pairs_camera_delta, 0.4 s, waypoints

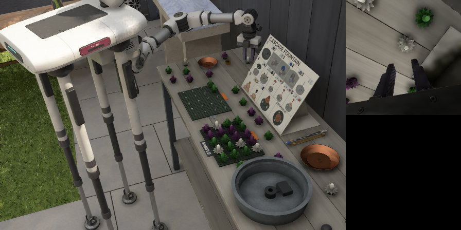R 392 -295 2027, 10 80 59, 85 24 -46, 30. Base. Camera 1959, -10 -79 -60

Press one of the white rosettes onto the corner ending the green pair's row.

position x=+23 y=+45 z=+42 rotation rx=+0.2 ry=-0.2 rz=-0.7 | base forward=+0 left=+0 turn_left=+0.0
